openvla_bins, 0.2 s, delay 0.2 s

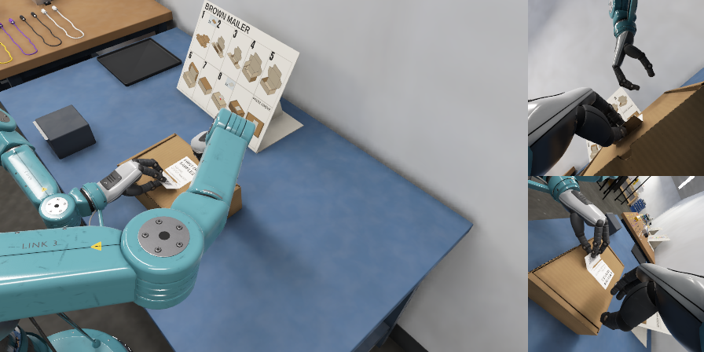R -109 -14 892, 14 56 81, -66 -56 50, 37, tips 15 21 124, 21 73 125, 4 73 125. L -246 7 934, 55 5 83, -46 85 26, 0, tips 16 -39 123, 21 -50 125, 5 -51 124. Base. Camera 1597, 0 -68 -73

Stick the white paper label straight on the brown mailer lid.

110 120 144 128 128 128 97 128 128 128 128 128 128 128 128 128 128 127 127 128 128 128 0 128 128 128 128 128 128 128 128 128 128 128 128
